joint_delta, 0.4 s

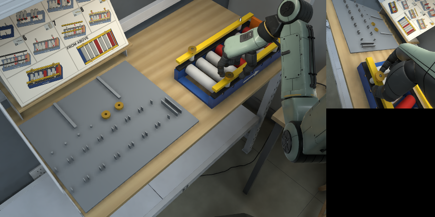R joints 8 5 116 39 -111 -65, 473 72 116, -1 -1 -100, 26 96 -1, 24, tips 19 30 148, 19 91 151, 8 54 76, -14 52 68. Torso joints 790. Base. Camera -194 378 855, 60 -7 -80, -12 -99 -1

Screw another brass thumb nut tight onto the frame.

R505502497500501498485t500500500i500489498m500500500r500500500 B500500500
